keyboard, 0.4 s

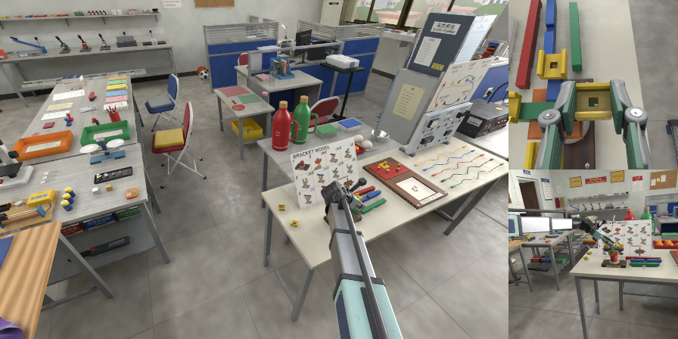R 466 752 693, 72 61 33, 42 0 -91, 31. Base. Camera 926, 0 63 78, 100 0 0

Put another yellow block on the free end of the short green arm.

> f1 x31
